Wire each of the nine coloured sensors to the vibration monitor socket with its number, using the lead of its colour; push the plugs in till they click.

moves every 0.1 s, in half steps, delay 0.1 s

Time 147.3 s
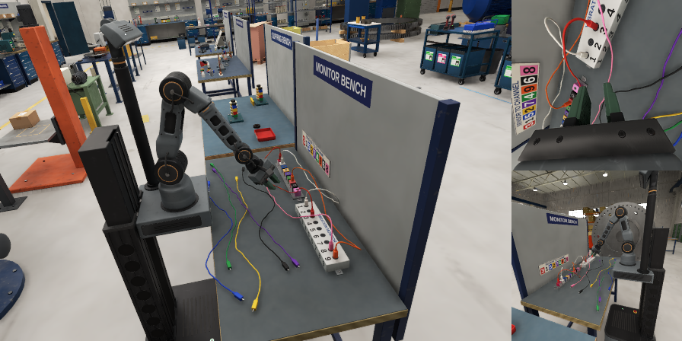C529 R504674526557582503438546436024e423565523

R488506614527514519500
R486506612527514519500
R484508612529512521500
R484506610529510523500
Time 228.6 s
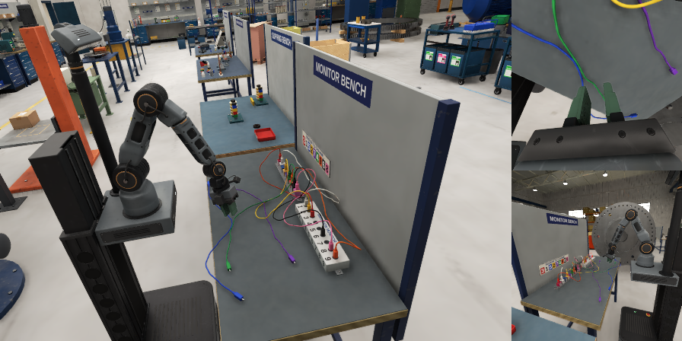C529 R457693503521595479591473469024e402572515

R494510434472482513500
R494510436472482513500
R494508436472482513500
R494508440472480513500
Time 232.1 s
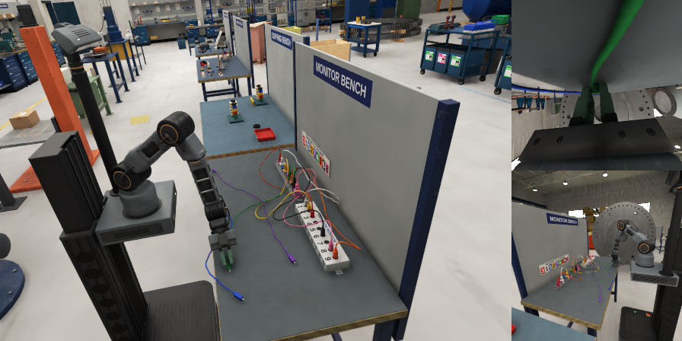C529 R456710454519571432596500528013e424592495

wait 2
R510476504504512492500
R522454509508524486500
R530446515513526482500
R537446519515526480500
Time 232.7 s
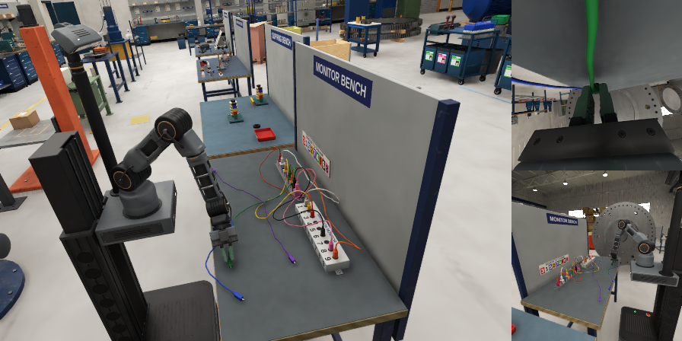C529 R458705455517572433598494519012e421589497

R543450521517524479500
R547452524519522479500
R549456526521520479500
R553458530521520477500
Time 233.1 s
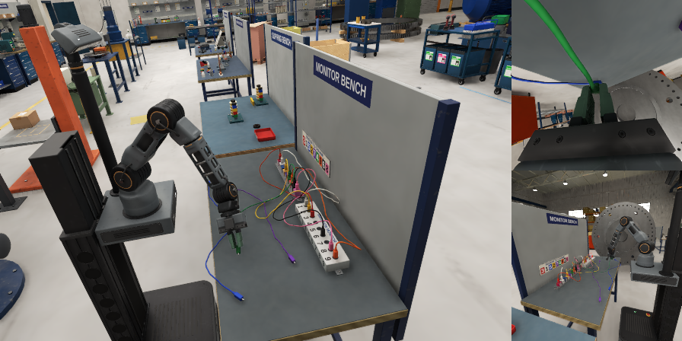C529 R467693459517577439597477499012e416582502

R555462530521518477500
R559466530523518477500
R561468532525516477500
R561470534525514479500
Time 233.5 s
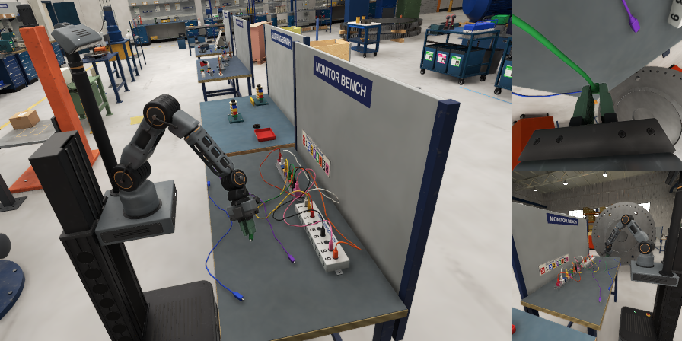C529 R479685466523583449590462480012e413580504

R561472534525514479500
R565474534527514477500
R565478536527514479500
R565480536529512479500
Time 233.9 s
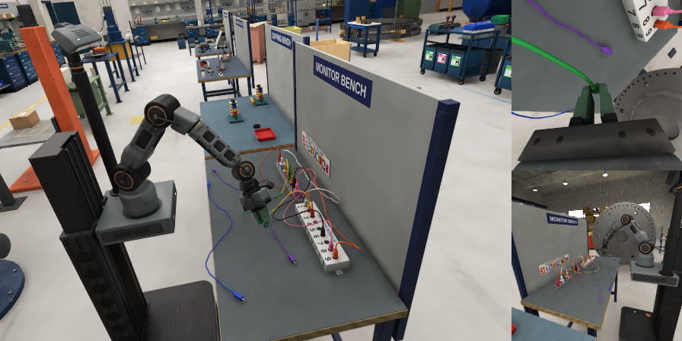C529 R493679473532587463580454462012e414580505

R565484536529512479500
R565486534529512479500
R563490534529512481500
R561494534529512481500
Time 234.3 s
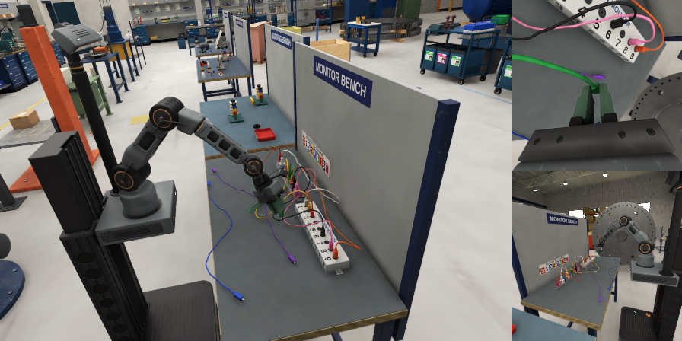C529 R507675481543587478568452444012e417583505

R561496534529514481500
R557500532529514483500
R555506532531514483500
R553510528531514483500
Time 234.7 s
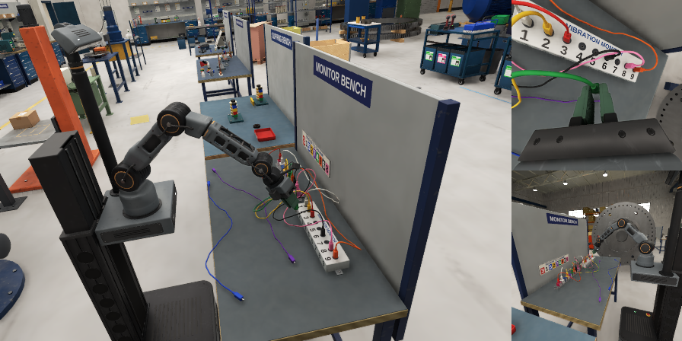C529 R519674488552585490557457430012e423588505

R549516526531516485500
R543520523530516487500
R539526519530518489500
R534532515530518491500
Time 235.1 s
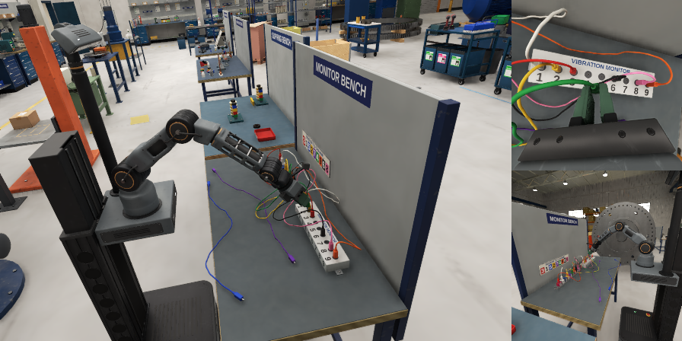C529 R532677495562578503542471414012e428595505

R528540513530520491500
R520542509528522493500
R512546502526522497500
R506546498524520499500
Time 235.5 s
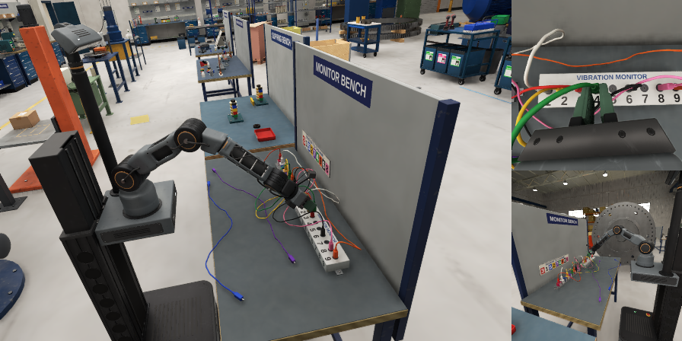C529 R538686497568572510526489404012e434604504

R502528498516512499500
hold
hold
hold
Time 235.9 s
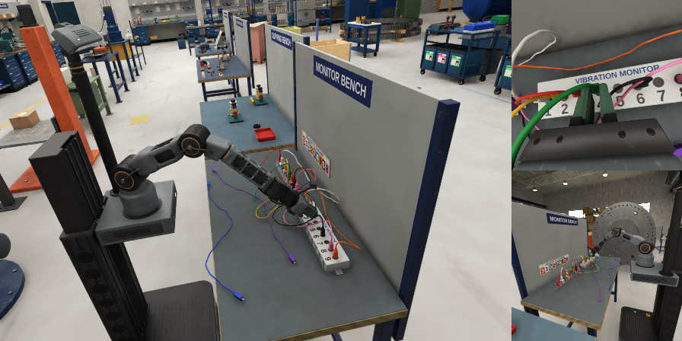C529 R539692497570570512517500401012e436608503

hold
hold
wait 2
R500514500500500498500
R500528500500500496500
